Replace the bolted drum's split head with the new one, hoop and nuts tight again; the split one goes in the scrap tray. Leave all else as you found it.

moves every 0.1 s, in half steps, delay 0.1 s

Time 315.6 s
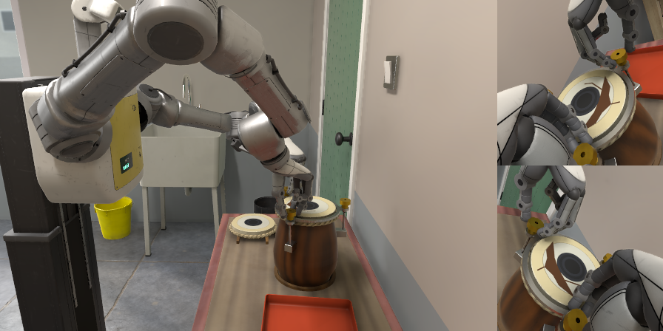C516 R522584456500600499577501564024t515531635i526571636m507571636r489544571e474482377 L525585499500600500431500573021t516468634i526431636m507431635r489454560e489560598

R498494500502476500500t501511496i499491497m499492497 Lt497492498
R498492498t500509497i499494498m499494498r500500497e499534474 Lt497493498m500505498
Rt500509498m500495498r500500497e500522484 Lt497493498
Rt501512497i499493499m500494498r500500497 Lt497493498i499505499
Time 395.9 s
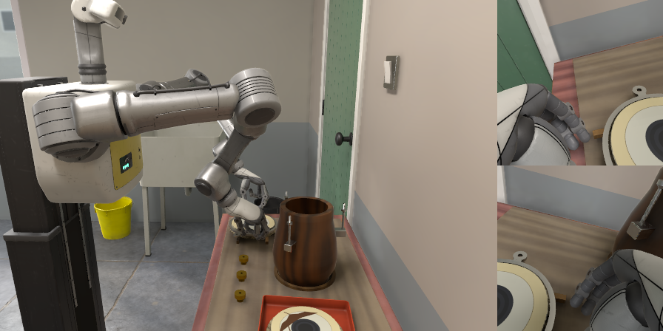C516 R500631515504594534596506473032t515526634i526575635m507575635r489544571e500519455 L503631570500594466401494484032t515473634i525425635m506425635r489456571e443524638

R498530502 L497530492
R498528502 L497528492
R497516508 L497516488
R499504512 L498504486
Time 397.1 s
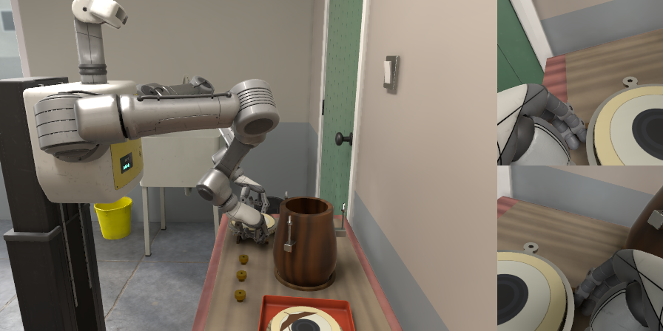C516 R500633520504594533596506474031t515527634i525575635m507574635r489544571e500522458 L503634566500594467401495484032t515473634i525425635m507424636r489456571e446528637

R498460502t500503500r500500497 L497460492m499501499
R498464502r500501498 L495464493
R498476502t500501500i500499500 L497476492
hold
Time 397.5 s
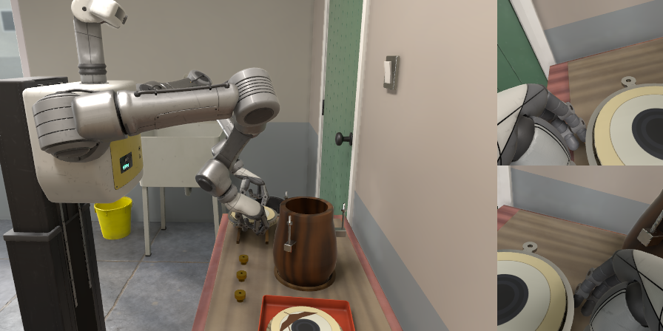C516 R500627520504594533596506474029t515529634i525575636m507574635r489544567e500517457 L503627565500594466401495484032t515473634i526425635m506425635r489456571e444523637

Rt500499500r500499501
Li500499500
R498494502r500499502 L497494494
R498482502 L497482494
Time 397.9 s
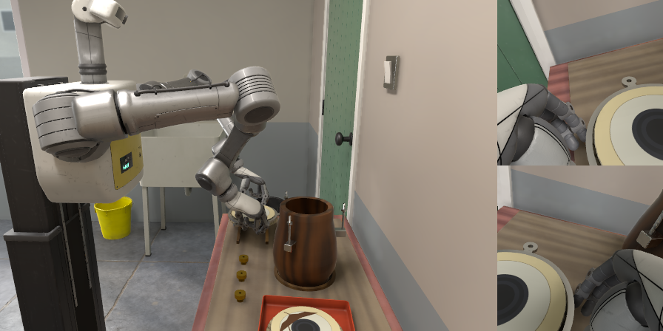C516 R500627520504594533596506474030t515528634i525574636m507574635r489543568e499517457 L503627566500594466401494485032t515473634i526425635m506425635r489456571e444523637

R498466502m500501500 L497466492
R496446502e494454497 L497444492t500501501
R498430502 L495428493
R498416502 L497416492
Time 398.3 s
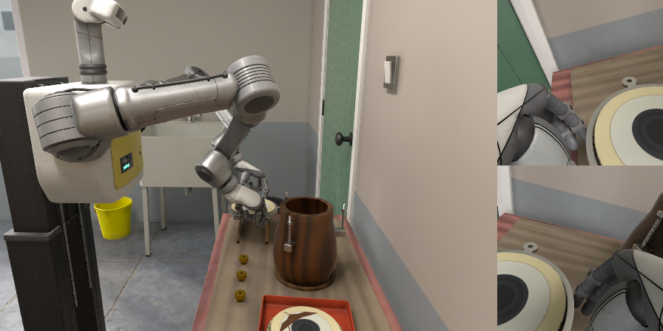C516 R500617520504594533596506474031t515528634i525574636m507575635r489543569e498508455 L503617566500594467401495484032t515473635i526425635m506425635r489456571e440517638

R498408502r500500501 L497408492i500501500
R496406502 L497404492
R498404502 L497404492
R500404498 L499406490t500501500
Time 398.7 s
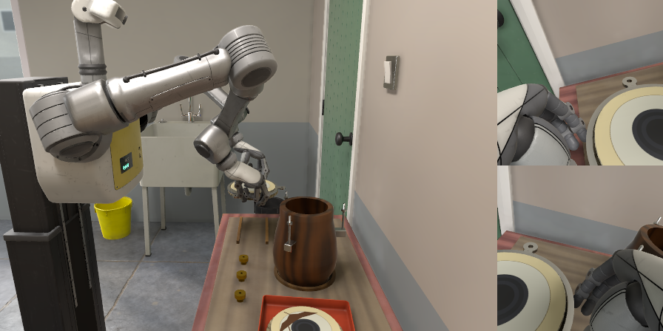C516 R500598520504594533596506474031t515528634i525574636m507575635r489543570e495493449 L503598566500594467401495484032t515473635i526425636m506425635r489456571e430507638

R505408491e479432462 L504408481t500501499
R515422472 L513422460
R526440449 L525440439
R536466431 L535464423t500501500
